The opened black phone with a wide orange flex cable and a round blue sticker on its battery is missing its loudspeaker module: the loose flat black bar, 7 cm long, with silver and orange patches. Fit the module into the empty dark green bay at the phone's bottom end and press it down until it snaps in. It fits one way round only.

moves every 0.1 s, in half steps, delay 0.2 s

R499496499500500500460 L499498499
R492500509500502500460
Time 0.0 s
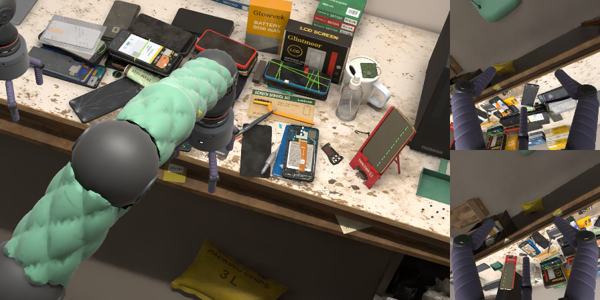C554 R510778441500600500405500531102e480678368 L415790486500600500405500531102e361687431

R481508523500506500460
R465520550500510500500
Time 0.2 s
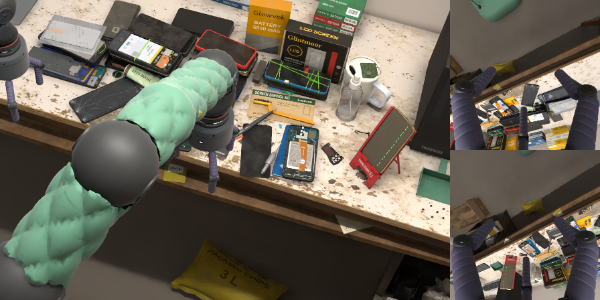C554 R510778441500600500405500531102e480678368 L415790486500600500405500531102e361687431

R449532576500516500462 L496496499
R439540593501520499500
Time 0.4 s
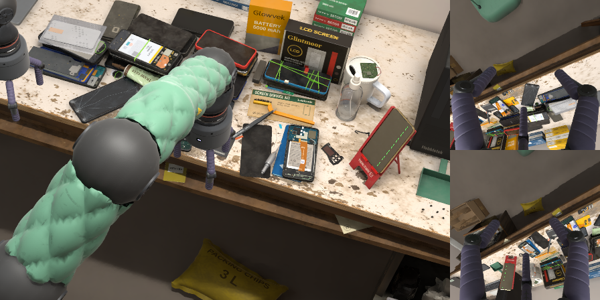C554 R509779443500600500405500533081e480679369 L415790486500600500405500531102e361687431

R431546602501522499500
R431548602501522499500
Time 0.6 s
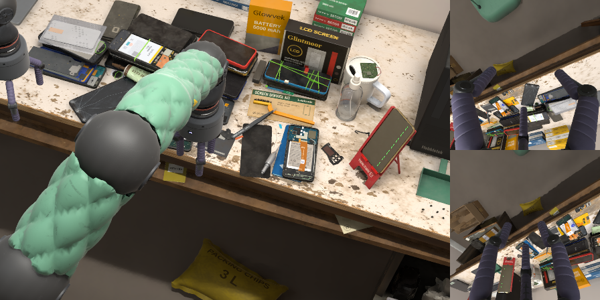C554 R505782450499600499407500537052e480681374 L415790486500600500405500531102e361687431

R431552602501522499500
R434554602503522500500
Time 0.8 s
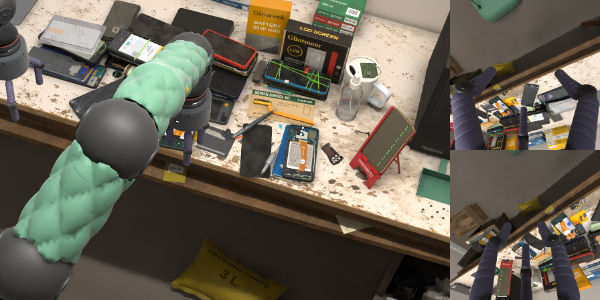C554 R499786459500600499410500543052e479685381 L415790486500600500405500531102e361687431

R435558600503522500500
R436560599501522501500
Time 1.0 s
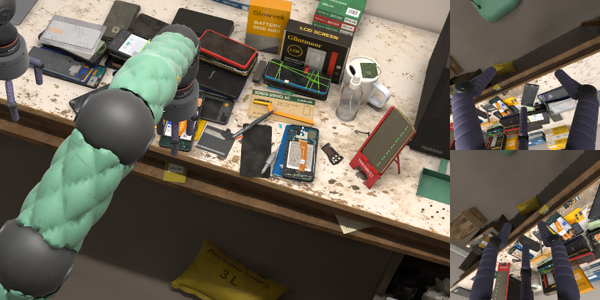C554 R495790466500600499412500547052e478689389 L415790486500600500405500531102e361687431

R436564596500522500500
R438568595501522499500
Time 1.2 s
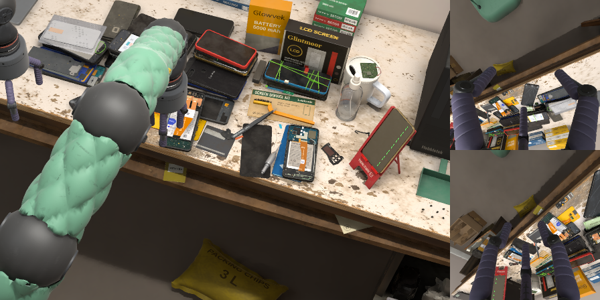C554 R490795474500600499415500553052e476694397 L415790486500600500405500531102e361686431

R439572593503522500500
R442578587503522500500
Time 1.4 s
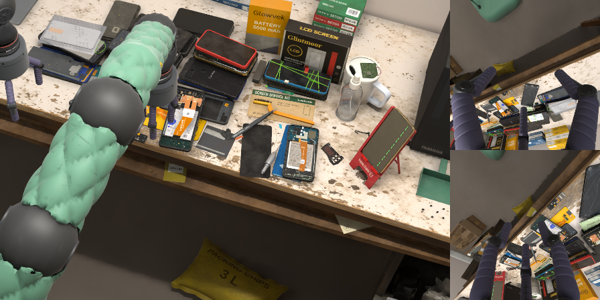C554 R484802485500600499420501560052e473701405 L415790486500600500405500531102e361686431

R446586583503522500500
R452592573503522500500
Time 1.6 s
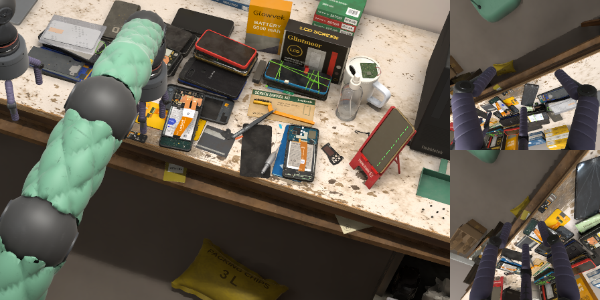C554 R479808493500600499424501565052e470708412 L415790486500600500405500531102e361686431

R462596560503520500500
R472588542503516500500
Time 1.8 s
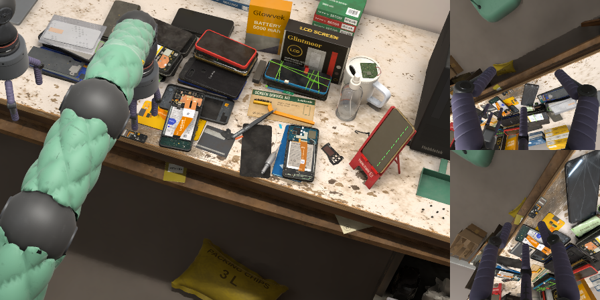C554 R474815500500600499428501569052e466717418 L415790486500600500405500531102e361686431

R483578525
R492558512
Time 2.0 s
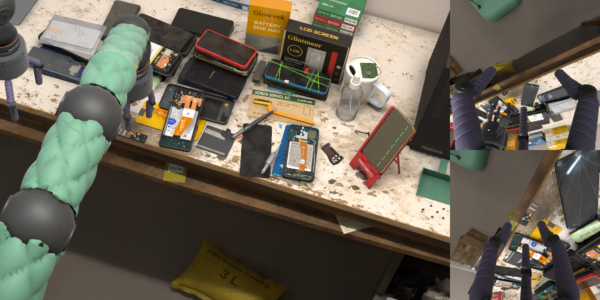C554 R471824505500600499432500573052e463727423 L415790486500600500405500531102e361686431

R499538504
R500520500
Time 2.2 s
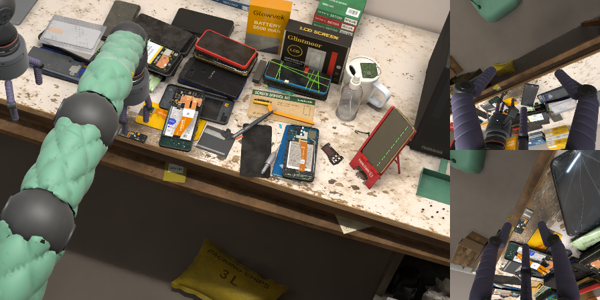C554 R469830507500600499434500575052e461734426 L415790486500600500405500531102e361686431

hold
hold
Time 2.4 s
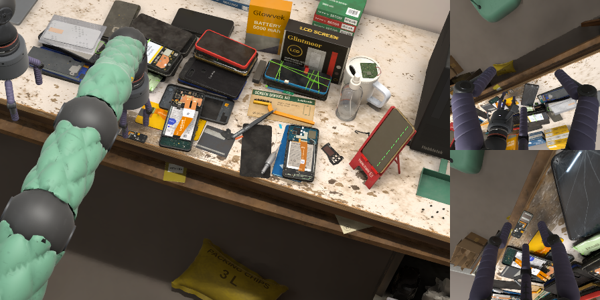C554 R469834508500600500434500575052e461738427 L415790486500600500405500531102e361686431

hold
hold
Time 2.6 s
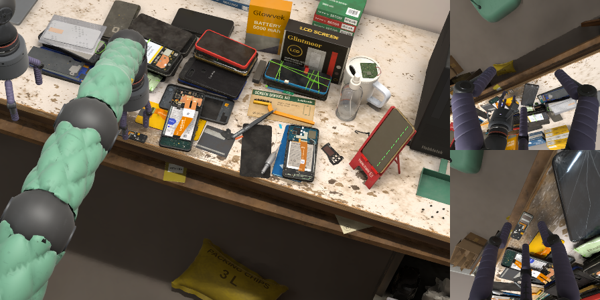C554 R469835508500600500434500575052e461739427 L415790486500600500405500531102e361686431

hold
hold
R498492496
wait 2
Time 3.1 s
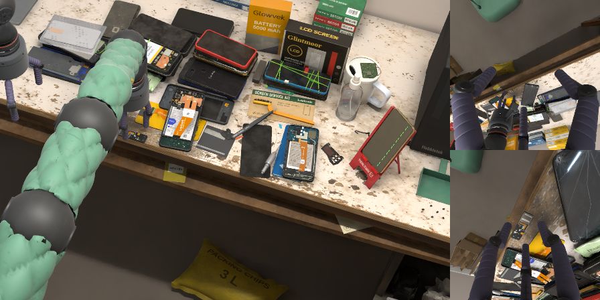C554 R469835508500600500434500575052e461738427 L415790486500600500405500531102e361686431

hold
hold
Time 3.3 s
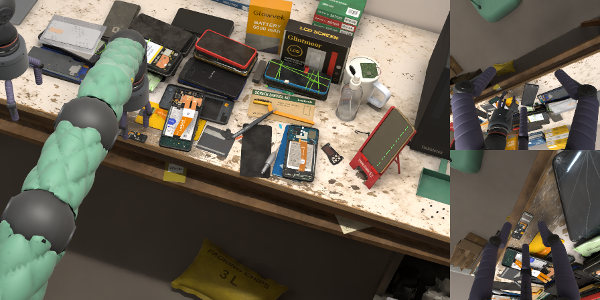C554 R469834507500600500434500575052e461738427 L415790486500600500405500531102e361686431

R504506496500498500500
R507514493
R507520493
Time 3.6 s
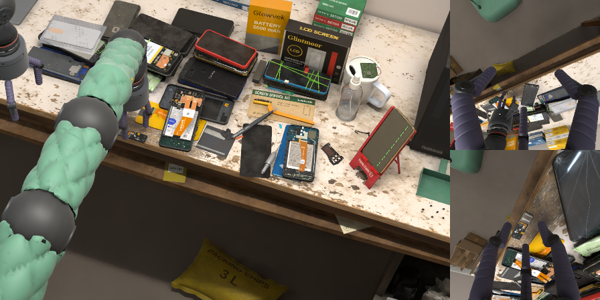C554 R469834507500600500434500575052e461738427 L415790486500600500405500531102e361686431

R504520496500498500500
R501516499
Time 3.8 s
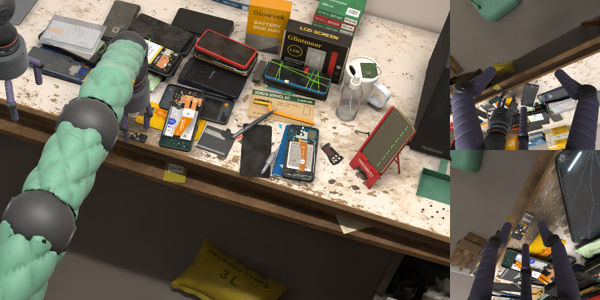C554 R470836507500600500434500575052e461739427 L415790486500600500405500531102e361686431

R499512499
hold
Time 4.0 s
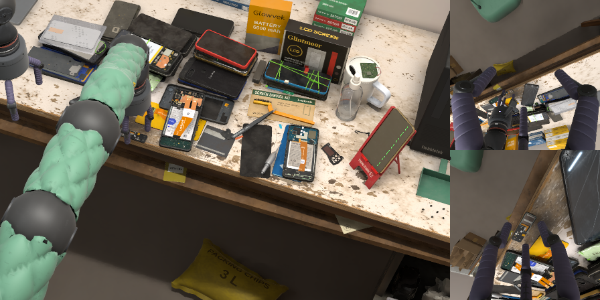C554 R470838507500600500433500574052e461740427 L415790486500600500405500531102e361686431

hold
hold
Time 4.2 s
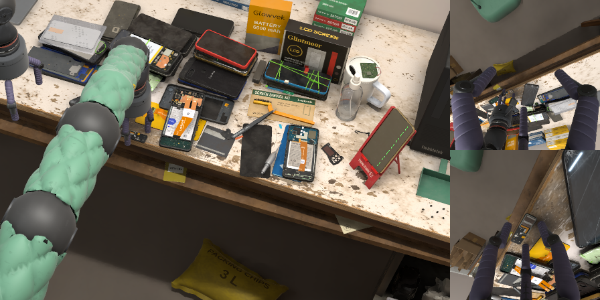C554 R470839507500600500433500574052e461741427 L415790486500600500405500531102e361686431

R500496497500500500479
hold
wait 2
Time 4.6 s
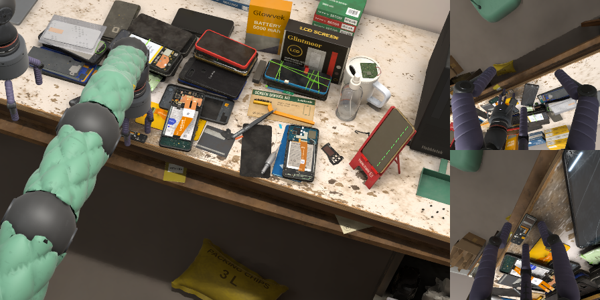C554 R470839507500600500433500574052e461742427 L415790486500600500405500531102e361686431

hold
hold
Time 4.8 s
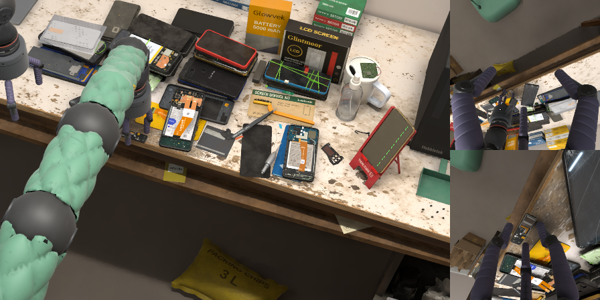C554 R470839507500600500433500574040e461742427 L415790486500600500405500531102e361686431

hold
hold
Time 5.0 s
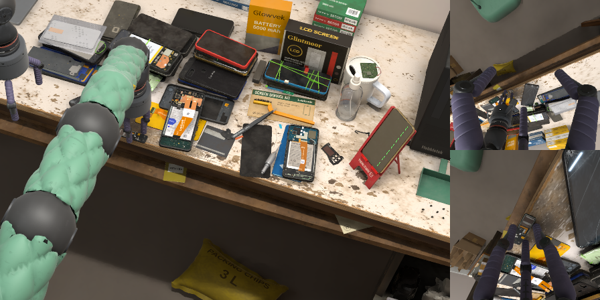C554 R470839507500600500433500574033e461742427 L415790486500600500405500531102e361686431

R504484496501500499500
R514470494501498499500
R539456487506494497500
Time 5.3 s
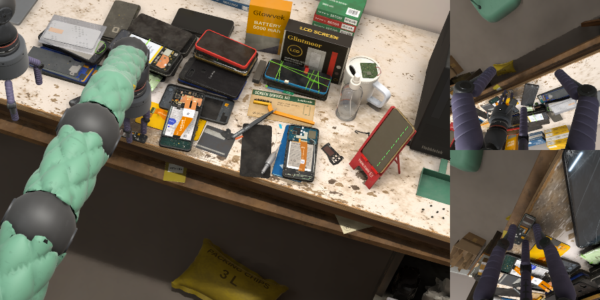C554 R470839507500600500433500574033e461742427 L415790486500600500405500531102e361686431

R564452480508492497500
R585460475510490495500
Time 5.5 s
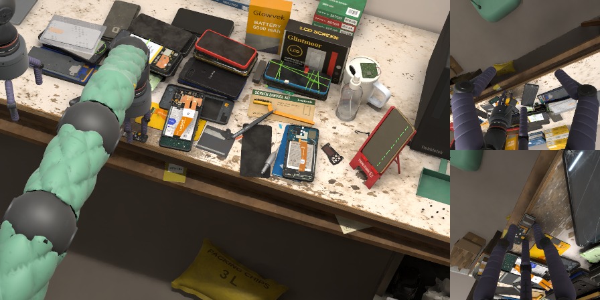C554 R471838507500600500433500574033e462740427 L415790486500600500405500531102e361686431

R594472475510488495500
R590488476508488497500
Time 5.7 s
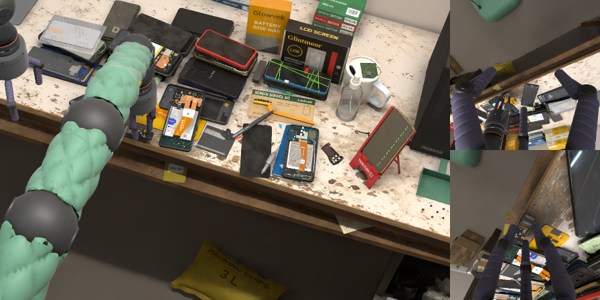C554 R474835506501600501432500573033e464735425 L415790486500600500405500531102e361686431

R578498480507490498500
R555508485
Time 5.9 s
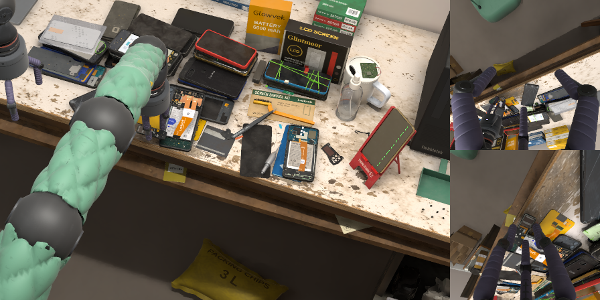C554 R481832504502600505430498571033e469732422 L415790486500600500405500531102e361686431

R532512492503498497500
R514514497
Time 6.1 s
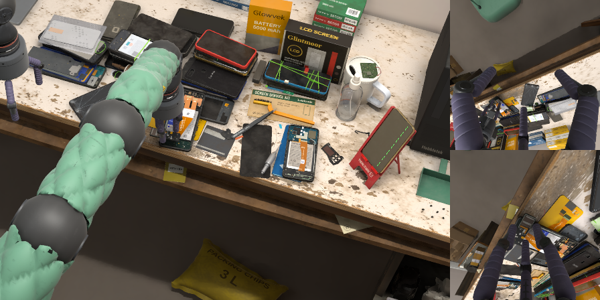C554 R490831502503600508426497568033e473731420 L415790486500600500405500531102e361686431

R504512498
hold
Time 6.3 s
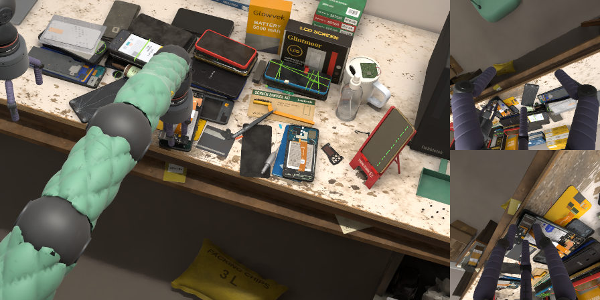C554 R494833501503600509426496567033e475732419 L415790486500600500405500531102e361686431

hold
hold
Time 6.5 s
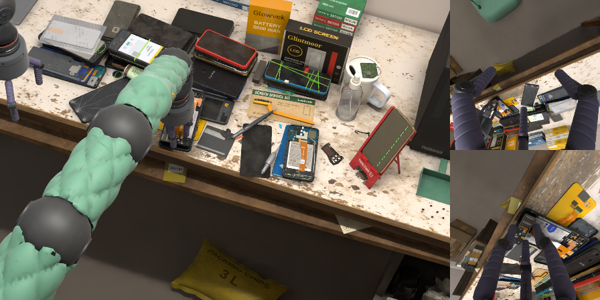C554 R495834501504600509426497567033e475733419 L415790486500600500405500531102e361686431

hold
hold
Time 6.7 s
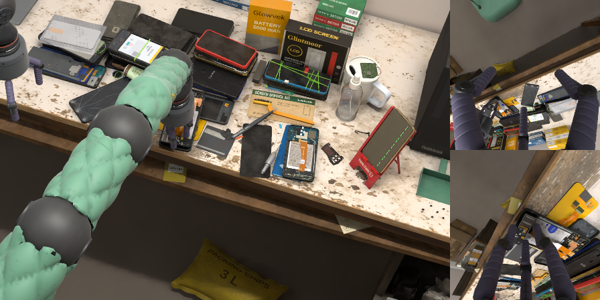C554 R495835501504600509426497567033e475733420 L415790486500600500405500531102e361686431

hold
hold
R496496499
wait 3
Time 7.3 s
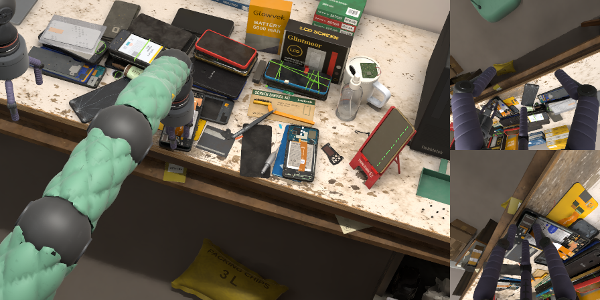C554 R495835501504600509426497567033e475733420 L415790486500600500405500531102e361686431

hold
R499502499501498501500
R500506500500496503500
R500510500
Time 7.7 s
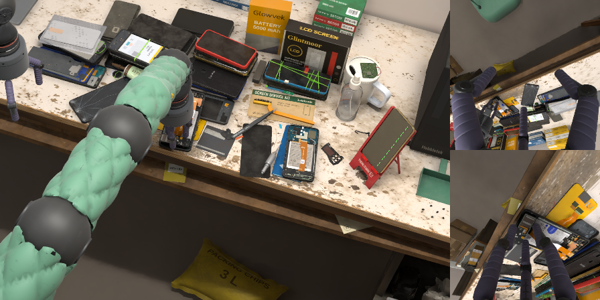C554 R495835501504600509426497567033e475733420 L415790486500600500405500531102e361686431

R499508501
R499506499
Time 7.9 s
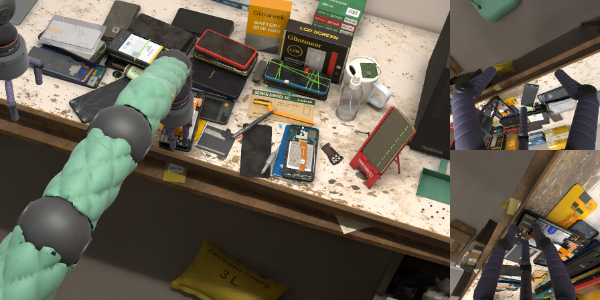C554 R495835501503600509425496566033e475734420 L415790486500600500405500531102e361686431

R499504499
hold
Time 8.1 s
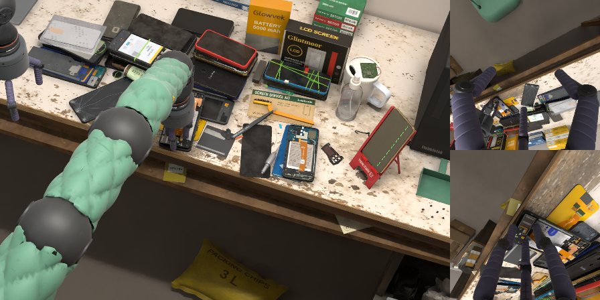C554 R495836502502600509425496566033e475735420 L415790486500600500405500531102e361686431

hold
hold
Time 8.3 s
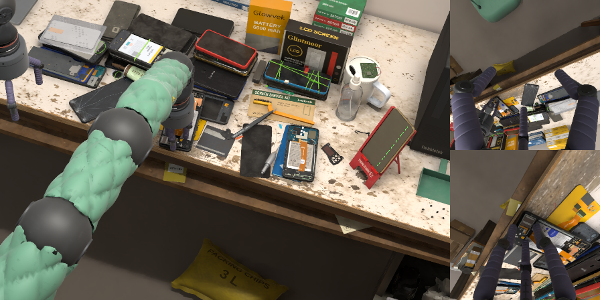C554 R495837502502600509425496566033e475736420 L415790486500600500405500531102e361686431

hold
R499496499500500500507
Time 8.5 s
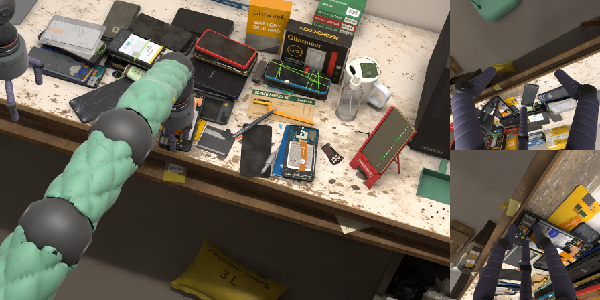C554 R495837502502600509425496566033e475736420 L415790486500600500405500531102e361686431

hold
hold
hold
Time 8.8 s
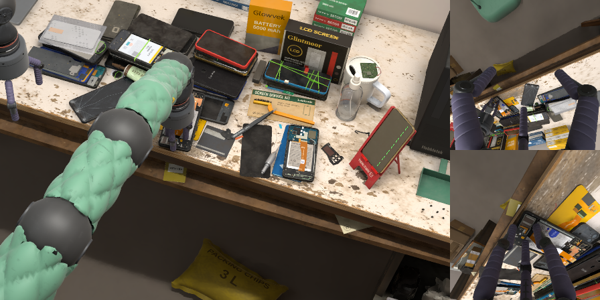C554 R495837502502600509425496566033e475736420 L415790486500600500405500531102e361686431

hold
hold
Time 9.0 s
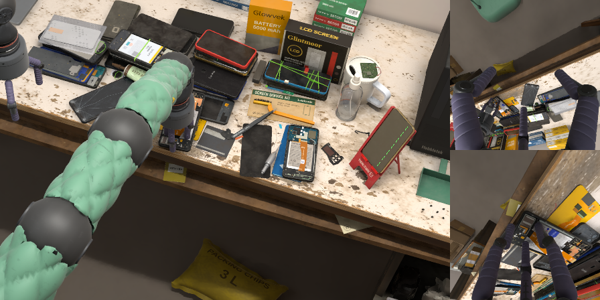C554 R495837502502600508425496566040e475736420 L415790486500600500405500531102e361686431

R498494496
R498488496
R497486489
R495488482
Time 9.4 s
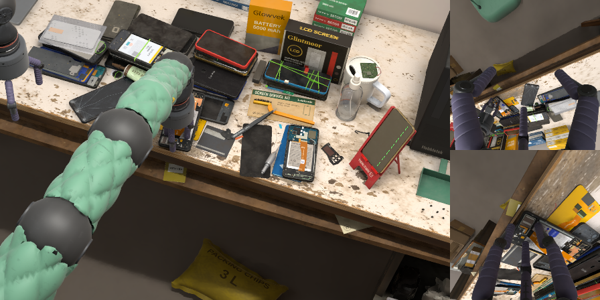C554 R495837502502600508425496566040e475736420 L415790486500600500405500531102e361686431

R492496473501502501500
R493502472
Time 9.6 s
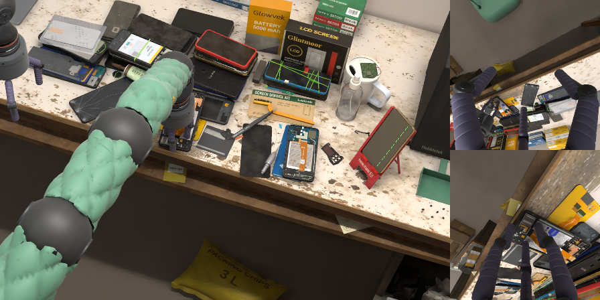C554 R495836501502600509425496566040e475735420 L415790486500600500405500531102e361686431

R495506476
R497510486
